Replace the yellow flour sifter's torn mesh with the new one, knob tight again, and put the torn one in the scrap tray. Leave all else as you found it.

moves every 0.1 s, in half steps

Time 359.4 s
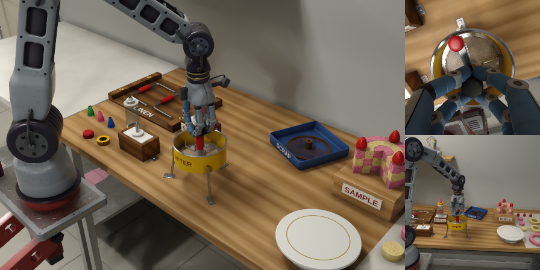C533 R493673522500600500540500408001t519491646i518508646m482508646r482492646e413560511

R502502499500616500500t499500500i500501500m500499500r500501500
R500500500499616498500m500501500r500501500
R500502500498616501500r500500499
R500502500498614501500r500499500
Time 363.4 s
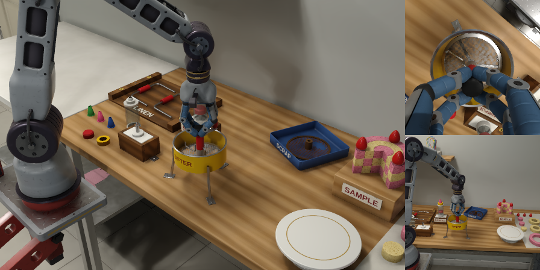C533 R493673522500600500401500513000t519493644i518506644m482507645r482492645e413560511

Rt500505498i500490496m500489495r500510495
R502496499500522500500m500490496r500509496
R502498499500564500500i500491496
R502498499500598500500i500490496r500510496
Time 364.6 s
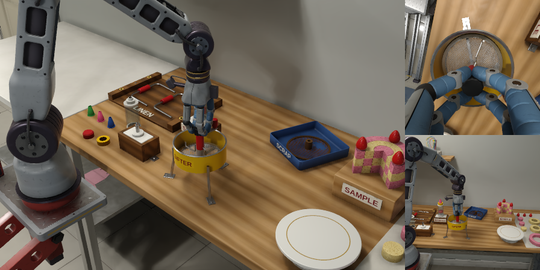C533 R493672522500600500546500589000t519492646i518507646m482508646r482492646e413560511

R502500499498616501500r500502499
R502500499498616501500t500501500i500500499m500499500r500501500
R500500500500616500500t499500500i500501500r500501500
R500500500500616500500
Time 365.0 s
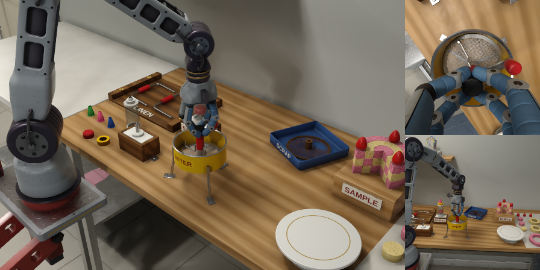C533 R493672522500600500597500526001t519491646i518508646m482509646r482491646e413560511

R499500498500614500500m500500499r500501500
R501500497498614501500
R502500499498616501500
R500500500500616500500r500500499
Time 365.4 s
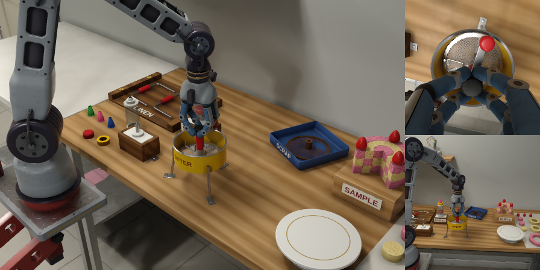C533 R493672522500600500585500447001t518491646i518508646m482509646r482491647e413560511

R499500498500616500500i500501501m500500501
R499500498498614501500
R500500500498614501500m500499500
R500500500498616501500r500501500
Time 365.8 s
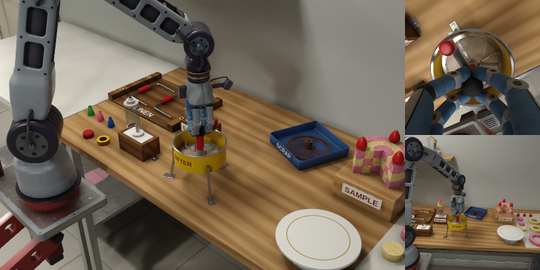C533 R493673522500600500519500402001t518491646i518508646m482509646r482491646e413560511

R500500500500616500500
R500500500500614500500
R500500500498614501500
R500500500498616501500t500499500i500501500m500501500r500499500
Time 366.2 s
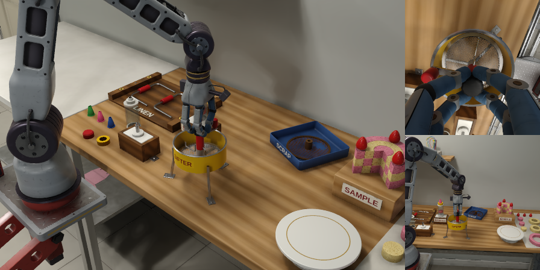C533 R493673522500600500442500419001t518491646i518508646m482509646r482491646e413560511

R500500500498616501500t500496500i500505500m500504500r500496500
R500500500500574500500t500493500i500508500m500507500r500493500
R502500499500488500500t500492500i500509500m500508500r500492500
R500498500500418500500i500508500r500492500
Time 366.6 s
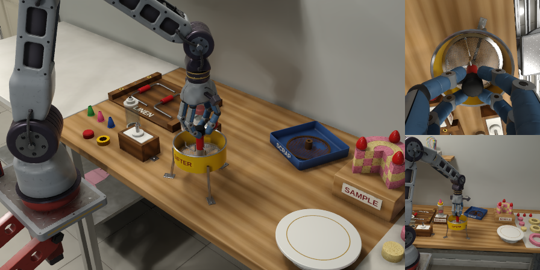C533 R493672522500600500423500436017t518483646i518516646m482516646r482484646e413560511

R500500500500390500500i500504500r500496500
R500500500502384499500
R500500500502384499500
R500500500500386500500
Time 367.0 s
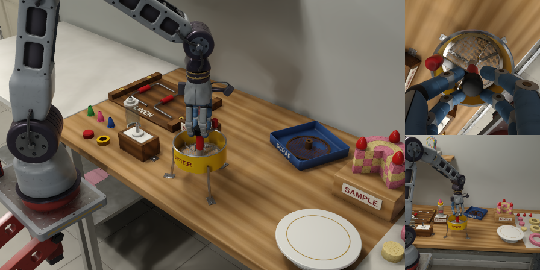C533 R493672522500600500494500400021t518482646i518518646m482518646r482482646e413560511

R500500500500386500500
R500500500502384499500
R500500500502384499500
R500500500500386500500
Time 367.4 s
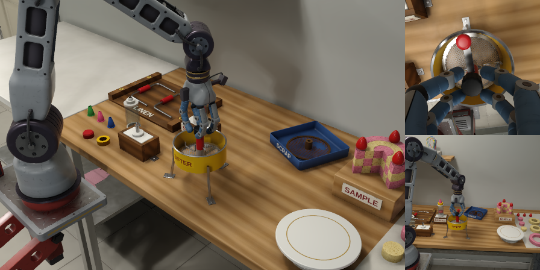C533 R493672522500600500569500428021t518482646i518518646m482518646r482482646e413560511

R500500500500386500500
R500500500502384499500
R500500500502384499500
R500500500500386500500
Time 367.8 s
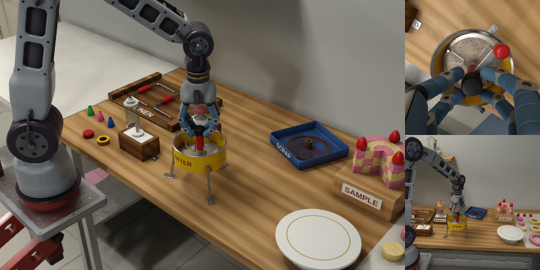C533 R493672522500600500600500501021t518482646i518518646m482518646r482482646e413560511

R500500500500386500500
R500500500500386500500
R500500500500384500500
R500500500500384500500
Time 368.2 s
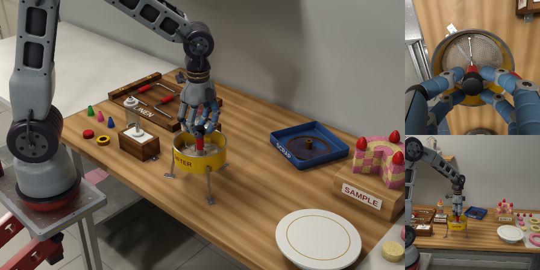C533 R493672522500600500567500574021t518482646i518518646m482518646r482482646e413560511

R500500500502386499500
R500500500502386499500
R500500500500384500500
R500500500500384500500
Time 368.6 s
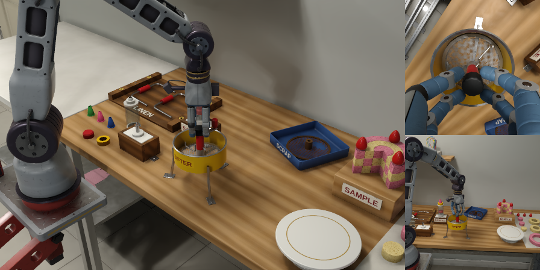C533 R493672522500600500492500600021t518482646i518518646m482518646r482482646e413560511

R500500500500386500500
R500500500500386500500
R500500500500384500500
R500500500502384499500t500502500i500498500m500497500r500502500
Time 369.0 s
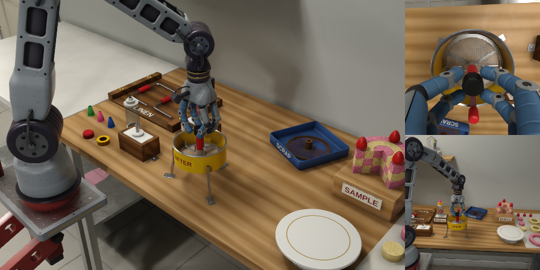C533 R493672522500600500421500562021t518482646i518518646m482518646r482482646e413560511

R500500500502386499500t500504500i500496500m500495500r500504500
R500500500500406500500
R500500500500448500500t500504500i500496500m500495500r500504500
Rt500504500i500496500m500496500r500504500
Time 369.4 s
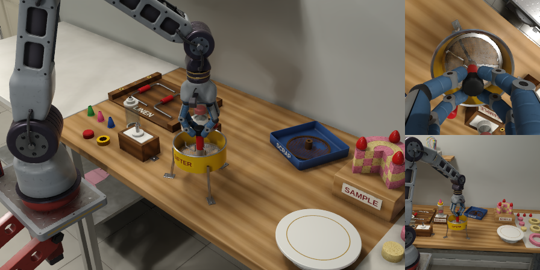C533 R493672522500600500401500513011t518487646i518514646m482513647r482486646e413560511

Rt500504500
Rt500501500i500499500m500497499r500501500
R500500500500522500500t500506498i500491497m500489496r500509497
R500500500500564500500t500508496i500488495m500486494r500512495
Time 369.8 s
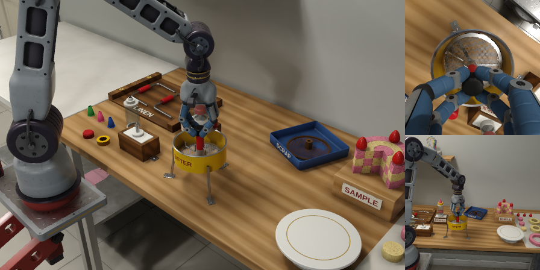C533 R493673522500600500403500524003t518490646i518510645m482509646r482490645e413560511

R500500500498598501500m500487494
R500500500498612501500t500507497i500489496m500487495r500511496
R502498499498616501500t500507497i500489495m500487494r500511495
R502498499500616500500t500508497i500489495m500487494r500512495
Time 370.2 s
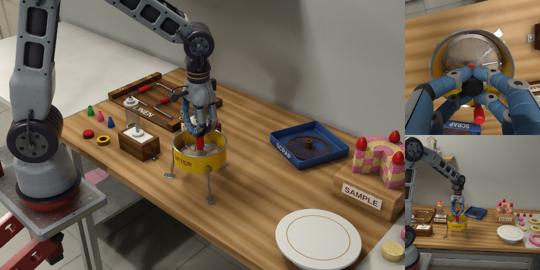C533 R493673522500600500449500586000t519492645i518508645m482507645r482492645e413560511

R502498499500616500500i500488495m500486494
R500498500500614500500
R500498500498614501500i500490496m500489495r500510496
R499498498498616501500t499505498i500492497m500491496r500508497
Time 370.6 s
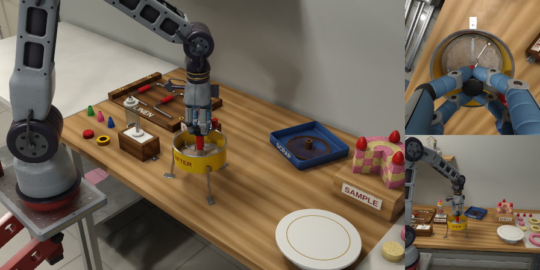C533 R493673522500600500528500596000t519493645i518507645m482507645r482493645e413560511

R501498497498616501500t499504499i500494498m500493497r500506498
R500498500500616500500t499503499i500495498m500495498r500505498
R500498500500616500500t500502499i500496498m500496498r500504498
R500500500500616500500t500502499i500498499m500497499r500502499
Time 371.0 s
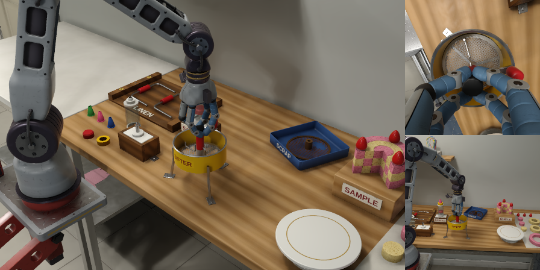C533 R493673522500600500590500545000t519492646i518508646m482508646r482492645e413560511

R502500499498614501500t500501500i500499500m500498500r500501500
R500500500498614501500m500499500
R500500500500616500500i500499500r500501500
R499500498500616500500t499501500
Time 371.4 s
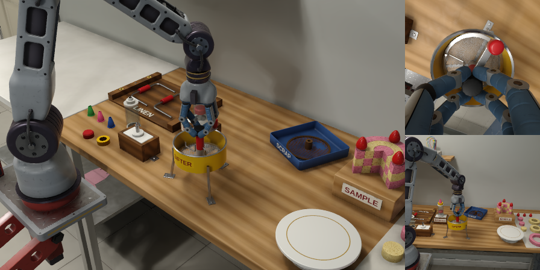C533 R493673522500600500594500465001t519491646i518508646m482508646r482491646e413560511

R500500500500616500500i500500499m500500499r500501500
R500500500498614501500i500501500
R500500500498614501500
R500500500500616500500t500500499r500500499
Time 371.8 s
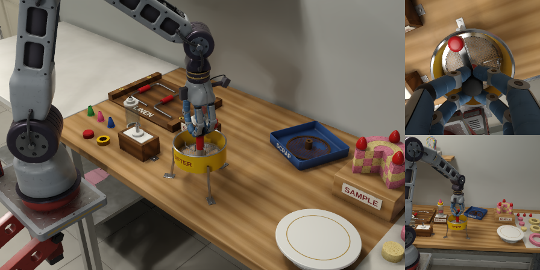C533 R493673522500600500539500408002t518491647i518509646m482509646r482491646e413560511

R500500500500616500500r500499500
R502500499500616500500
R502500499498614501500t500502499i500498499m500497499r500502499
R500500500498614501500t500505499i500493498m500493498r500507498
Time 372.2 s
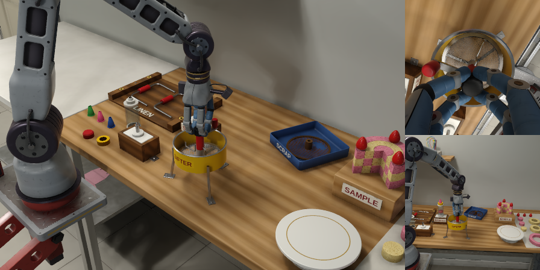C533 R493673522500600500459500409002t519491646i518508645m482508646r482491646e413560511

R500500500498616501500t500504499i500495498m500494498r500506498
R500498500500616500500t500499500i500501500m500500499r500500499
R502500499500574500500t500493500i500508500m500507500r500493500
R502500499500488500500t500491501i500510501m500510501r500490501
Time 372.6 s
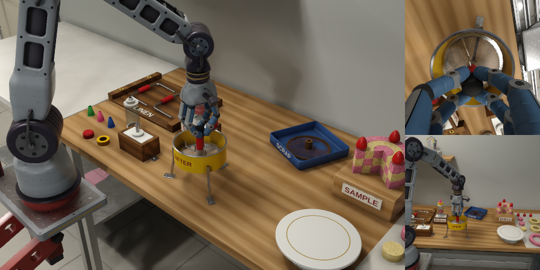C533 R493673522500600500413500450004t519489646i518509645m482510646r482491645e413560511

R502498499500416500500t500491501i500510501m500510501r500490501
R499498498500386500500t500496501i500506501m500508501r500493501
R500500500500384500500i500502500m500503500r500498500
R498500501502384499500m500499500
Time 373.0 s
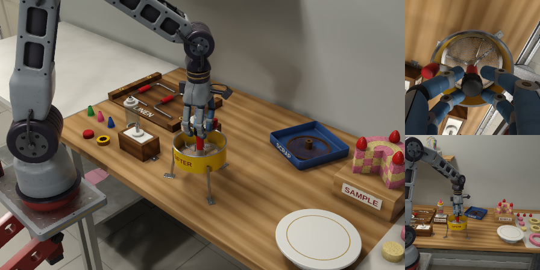C533 R493673522500600500474500403021t519482647i518519646m482520647r482481646e413560511

R500500500502384499500
R500500500502384499500m500499500
R500502500500384500500
R500500500500384500500
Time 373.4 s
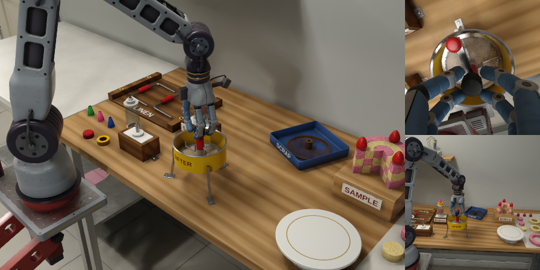C533 R493673522500600500554500416021t519482647i518518646m482518647r482481646e413560511

R500500500500382500500
R500500500502382499500
R500500500502384499500
R500500500500384500500
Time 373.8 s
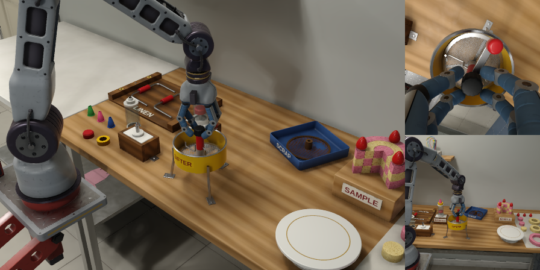C533 R493673522500600500599500483021t519482647i518518646m482518647r482481646e413560511

R500500500500384500500
R500500500500384500500
R500500500502384499500t500504499i500498500m500497500r500503500
R500500500500384500500t500506499i500496500m500495500r500504500
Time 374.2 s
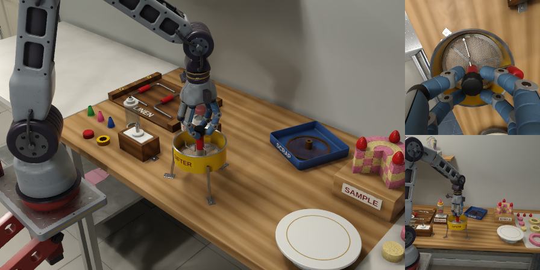C533 R493673522500600500579499561018t519484647i518518646m482517647r482483646e413560511

R500500500500404500500t500506500m500495500r500504500
R500500500500448500500t500505500i500496500m500495500r500505500
Ri500496500m500496500r500505500
R500500500500498500500t499500500i500496500m500497500r500504500
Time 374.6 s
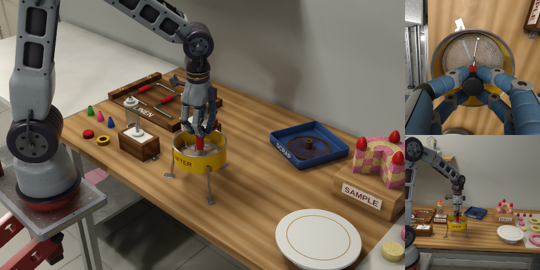C533 R493673522500600500554500584008t519489647i518513646m482512647r482488646e413560511

Rt500503499i500497499m500496499r500503499
Rt500507497i500493497m500492496r500506497
R500500500500520500500t500506498i500496498m500494498r500504498
R500500500500558500500t500506498i500494498m500493498r500506498
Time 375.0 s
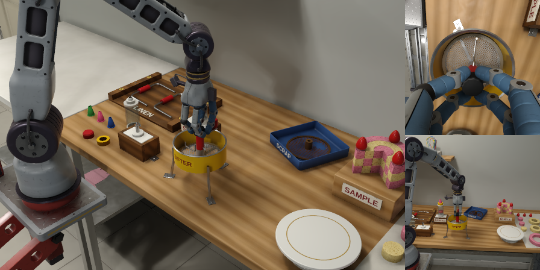C533 R493673522500600500562500578005t519490646i518511646m482509646r482490645e413560511

R500500500500590500500t500507497i500493497m500493497r500506497
R500500500500604500500r500507497
R500500500500606500500r500506498
R500498500500604500500i500493497m500493497r500506498
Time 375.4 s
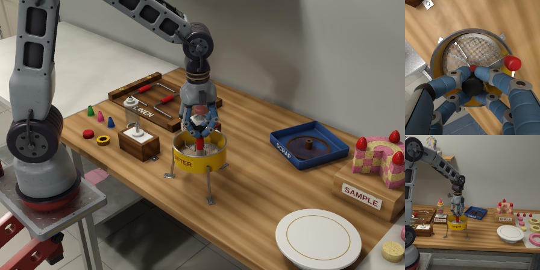C533 R493673522500600500599500517004t519491646i518511646m482509646r482491645e413560511

R500498500498604501500t499507497i500491497m500492497r500507497
R500500500498604501500t499508497r500508497
R500500500500606500500r500507497
R502498499500606500500t500507497i500492497
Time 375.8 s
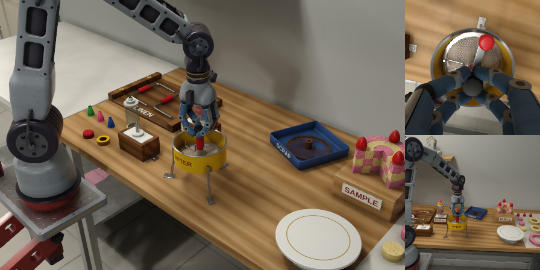C533 R493673522500600500584500446004t519491646i518511646m482508646r482491645e413560511

R502500499500606500500i500493497m500493497r500505498
R502500499500604500500t500506497i500494497m500494497r500504498
R500498500500604500500t499506498i500496499m500495498
R500498500498604501500t499504499i500498499m500496498r500502499
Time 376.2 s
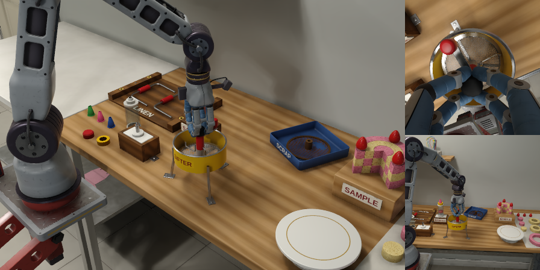C533 R493673522500600500525500403000t519492646i518507645m482508645r482493644e413560511

R500498500498606501500t499504499i500498499m500495498r500503499
R502498499498606501500
R502498499500594500500i500501500m500496499r500500501
R500498500500462500500i500502501r500498501
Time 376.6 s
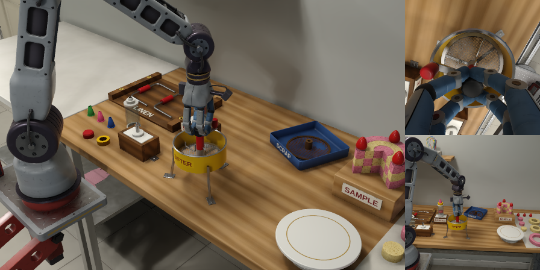C533 R493674522500600500462500407000t518490647i518503643m482509646r482498644e414561511

Ri500505502r500496501
Ri500503501
Rt500501499i500499500r500501500
hold
Rt499500499i500500501m500500499r500501500
R500500500500498500500t499495500i500505501m500506501r500495501
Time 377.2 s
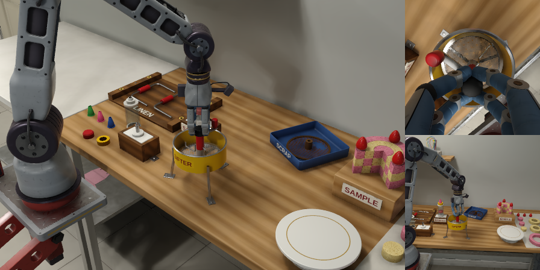C533 R493673522500600500495500400000t519492646i518507645m482506645r482494645e414561511

R500500500500496500500t499490500i500511501m500512501r500488501
R500500500500494500500t499489501i500513502m500514502r500487502
R500500500500494500500t500491501i500512502m500511501r500487502
R500500500500492500500t500496501i500506501r500494501
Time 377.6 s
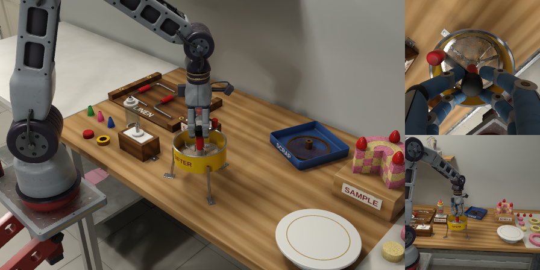C533 R493673522500600500499500400021t518481646i518519647m482518647r482482647e414561511

R500500500500492500500t500499500i500502500m500502500r500498500
hold
Ri500499500
hold
hold
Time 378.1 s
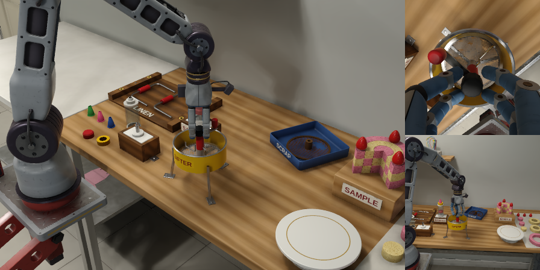C533 R493673522500600500503500400024t518480646i518520647m482520647r482480647e414561511

R500484500
R500464500502500499500t500498500i500502500m500501500r500498500
R500440500501500493500t500495500i500505500m500505500r500495500
R497428499502500486500t500491500i500509500m500508500r500492500
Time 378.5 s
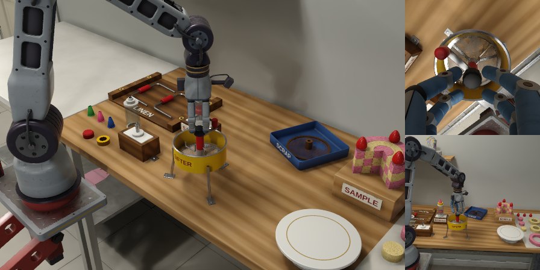C533 R493667522501600500502500400028t518478647i518522647m482522647r482478647e409560510

R497420499502500477500t500490500i500511500m500511500r500490500
R497426499503500471500t500492500i500509500r500491500
R498438501504500473500
R498450501503500479500
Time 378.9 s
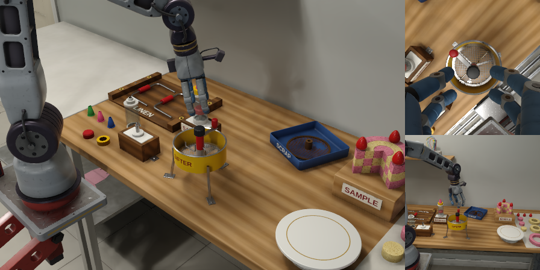C533 R493651522519598503503502400049t518468647i518532647m482532647r482468647e393557508

R500468500502500486500r500499500
R498480501500500491500
R500492500500500496500
hold
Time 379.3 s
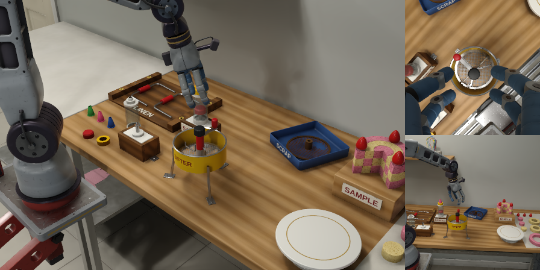C533 R493646522527596503503503400050t518467647i518533647m482533647r482467647e387557508

hold
hold
hold
hold
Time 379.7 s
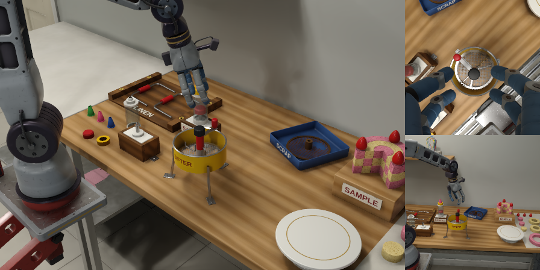C533 R493646522527596504503503400050t518467647i518533647m482533647r482467647e387557508

hold
hold
hold
hold
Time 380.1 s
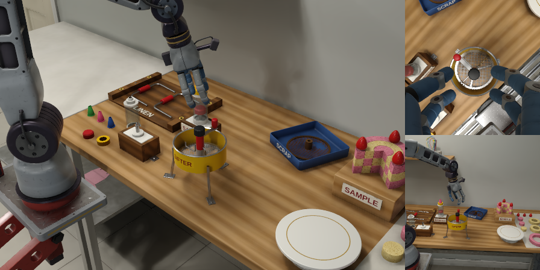C533 R493646522527596504503503400050t518467647i518533647m482533647r482467647e387557508

done
